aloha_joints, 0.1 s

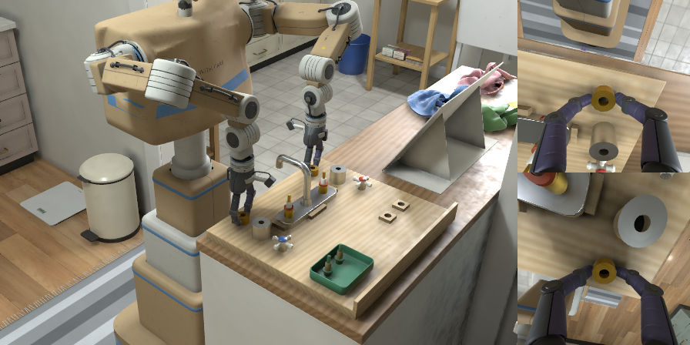R joints 107 13 -123 106 -58 7 -105, 359 -158 41, 0 0 -100, 26 -97 0, 30, tips 0 -23 146, 0 24 147. L joints 101 15 -115 105 -66 4 103, 358 151 41, 0 -1 -100, -24 97 -1, 30, tips 0 23 146, 0 -23 146. Torso joints 546. Base. Camera 1218 -1111 960, -55 65 -52, 76 65 0
[1.769, 0.266, -2.006, 1.831, -1.148, 0.073, 1.789, 0.23, 0.000, 0.023, 0.146, 0.000, -0.023, 0.146, 1.861, 0.232, -2.151, 1.849, -1.012, 0.123, -1.830, 0.23, 0.000, -0.023, 0.146, 0.000, 0.024, 0.147, 0.546, 0.000, 0.000, 0.000]

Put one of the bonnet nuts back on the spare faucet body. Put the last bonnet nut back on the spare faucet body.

[1.784, 0.269, -1.996, 1.840, -1.158, 0.086, 1.796, 0.11, 0.000, 0.002, 0.137, 0.000, 0.007, 0.132, 1.877, 0.236, -2.141, 1.857, -1.020, 0.137, -1.825, 0.11, 0.000, -0.001, 0.137, 0.000, -0.008, 0.133, 0.546, 0.000, 0.000, 0.000]
